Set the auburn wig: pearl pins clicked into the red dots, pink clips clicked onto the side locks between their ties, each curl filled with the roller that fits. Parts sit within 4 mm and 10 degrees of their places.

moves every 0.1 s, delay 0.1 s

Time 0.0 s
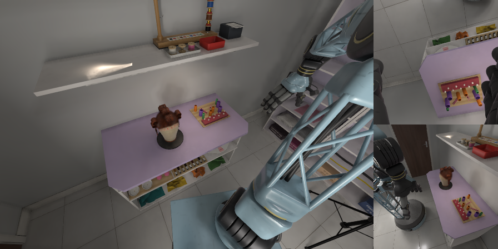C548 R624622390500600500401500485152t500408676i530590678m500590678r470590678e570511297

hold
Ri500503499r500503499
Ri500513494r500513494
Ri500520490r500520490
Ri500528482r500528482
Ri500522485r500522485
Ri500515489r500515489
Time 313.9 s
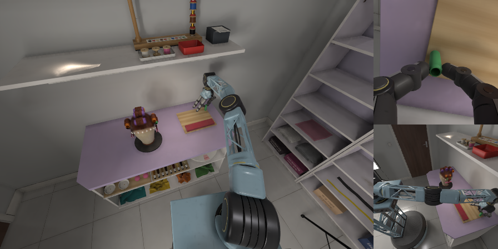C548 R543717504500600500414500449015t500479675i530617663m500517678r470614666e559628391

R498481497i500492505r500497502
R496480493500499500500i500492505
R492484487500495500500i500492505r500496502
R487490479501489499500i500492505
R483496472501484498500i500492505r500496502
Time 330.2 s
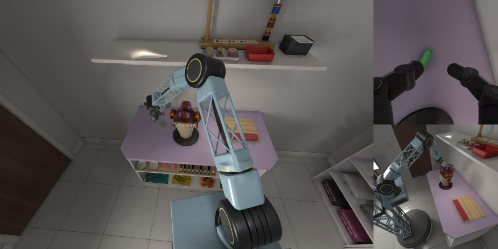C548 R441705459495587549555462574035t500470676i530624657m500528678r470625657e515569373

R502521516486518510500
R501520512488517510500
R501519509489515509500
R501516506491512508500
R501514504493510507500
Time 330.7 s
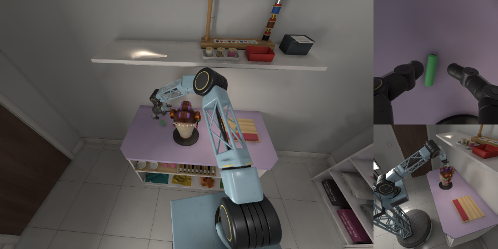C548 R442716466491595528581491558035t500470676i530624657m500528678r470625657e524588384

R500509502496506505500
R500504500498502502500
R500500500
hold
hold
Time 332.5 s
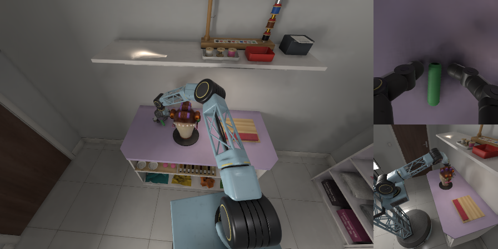C548 R441730468486597522586501551034t500470676i530624657m500527678r470625657e525603388

Rt500505500m500495500
Rt500505500m500495500
Rt500505500m500495500
Rt500505500m500495500
Rt500505500m500495500
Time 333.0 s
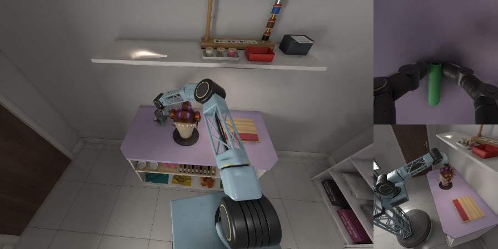C548 R441730468486597522586501551020t500477676i530624657m500520678r470625657e525603388

Rt500505500m500495500
Rt500502499m500496498
Rt500506497i500495504m500489495r500495505
Rt500511495i500493506m500482492r500493506
R500499500t500512495i500493506r500493506
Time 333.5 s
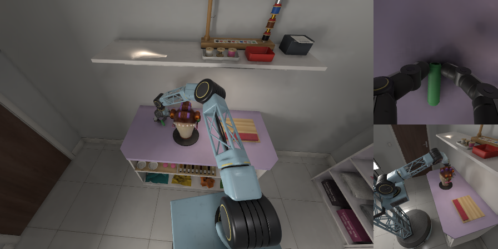C548 R441730468486597522586501551015t500479676i530622659m500517677r470623659e525603388

R500491500i500492506m500483493r500492506
R500482500501501499500t500510497i500492506m500486495r500492506e496485496
R500476500502503494500t500506498i500492506m500491497r500492506e484479492
R500477499502504491500t500505499i500492505m500492498r500492505e475480491
R499486500501503493500i500492505m500492497r500492505e483490494
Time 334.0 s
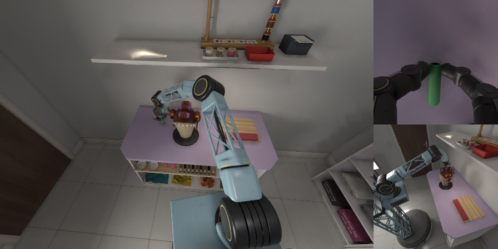C548 R441723468492597524587495548014t500479675i530611668m500517678r470611668e522597386

Rt500506498i500492505m500489496r500493504
R501500501t500506498i500492505m500491497r500493504
Rt500505498i500494503m500493497r500494503
Ri500497501r500495502
Ri500499500r500496502
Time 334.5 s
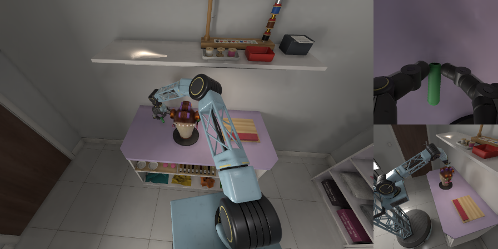C548 R442720468497597524588491547015t500479676i530600675m500517678r470601674e519594385

R500500499i500497501r500496502
hold
hold
R500498500500501498500
R503484500502505491500
R507470501504508483500
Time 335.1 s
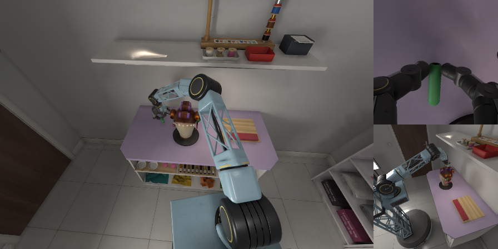C548 R442720468498597524588490546015t500479676i530597675m500517678r470596676e517594384

R511461501505510479500i500499501m500491497r500499500
R514461502505512477500t500507497m500489496
R517463503505512476500t500508497m500487495
R519464502504512475500t500509497i500499500m500486495
R523467503504512475500t500510497m500484494
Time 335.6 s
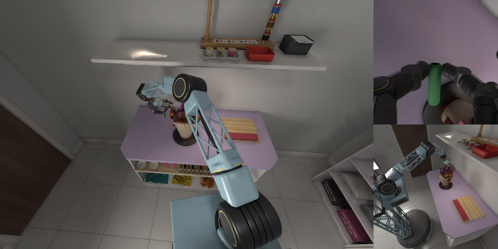C548 R449702469537588529585456528014t500480675i530596676m500517678r470595676e498589377

R527470503505512476500t500511496i500499500m500482493
R532476502505511476500
R534482499505511476500t500512496
R531492491505511477500
R524499483504510479500
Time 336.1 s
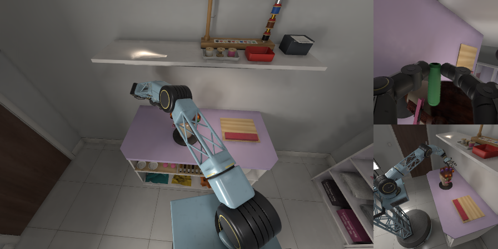C548 R465686469575562523563422507013t500480675i530595676m500516677r470595676e484599373

R514501479503508482500e480522493
R505502480503506486500
R500501487502504492500
hold
Rt500510496m500485494r500499500
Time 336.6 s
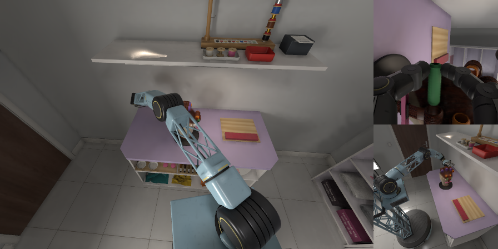C548 R472686460591538515539408495013t500480676i530595676m500517678r470595676e476608371

Rt500506498i500499500m500491497
R499500499t500505498m500493497
R498499498500499499500
R497498497501498499500i500501500m500492497r500501500
R496498497501497500500
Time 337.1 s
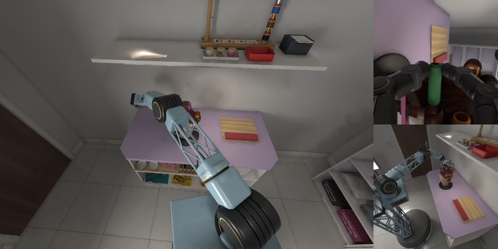C548 R472686460591537515539408495015t500480676i530594676m500517678r470594676e475609370

R497499496
R499500495
R499500495
R499499495
R500499494
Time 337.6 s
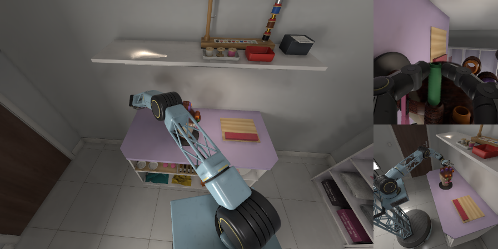C548 R470685458591537518539408495015t500480676i530595676m500517678r470595676e475605369

R500499494
R500500494
R500501494
R500500495
R499499495
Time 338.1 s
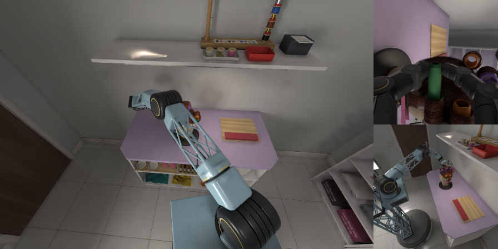C548 R470686454591537518539408495015t500480676i530595676m500517678r470595676e475602369

R499499494
R499500494
R500500495
R500500495
R500500494
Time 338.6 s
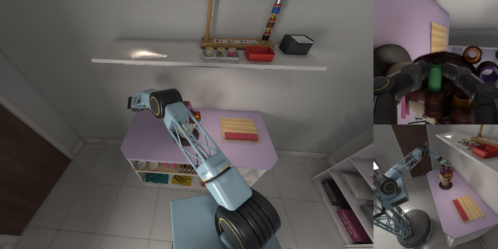C548 R469685452591537518539408495015t500480676i530595676m500517678r470595676e475600368

R499499494
R499499494
R500500494
R500500496
hold
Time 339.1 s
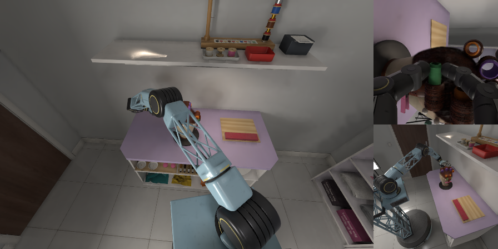C548 R469685448591537518539408495015t500480676i530595676m500517678r470595676e475597367

R500500499
hold
hold
Rt500503499m500495499
Rt500501500m500499500
Rt500499500m500501500
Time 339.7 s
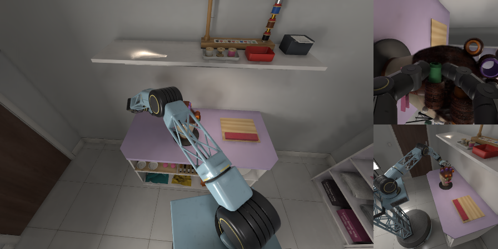C548 R469685448591537518539408495015t500480676i530595676m500518678r470595676e475597367

hold
Rt500499500m500501500
Rt500498500
Rt500496500m500503500
hold
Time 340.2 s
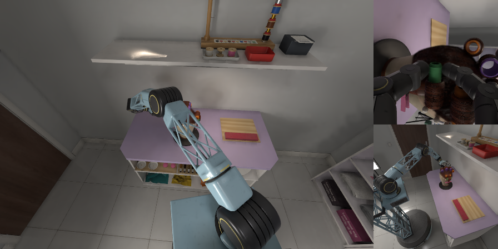C548 R469685448591537518539408495019t500478676i530595676m500520678r470595676e475597367

Rt500498500i500510495m500503500r500510495
Rt500499500i500517491r500517491
R500499503i500520488r500520488
R501500509i500516489m500501500r500516489
R503500513i500513490r500514490
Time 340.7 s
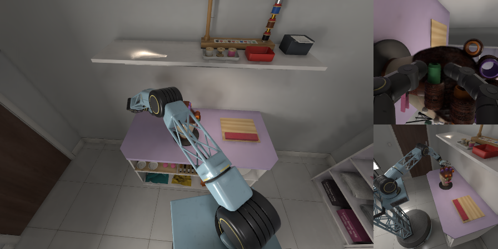C548 R469685449591537518539408495025t500475676i530612667m500523678r470612667e475597367

R505499514i500510492r500510492
R506496512
R506495508i500504497
R506494504
R506495499r500501499
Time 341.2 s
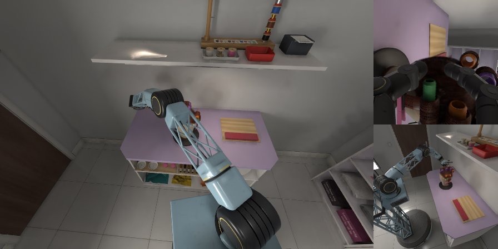C548 R472684455591537517539408495025t500475676i530624657m500523678r470624658e476600369

R504496495
R501498492
R499499490
R499500491
R499500493
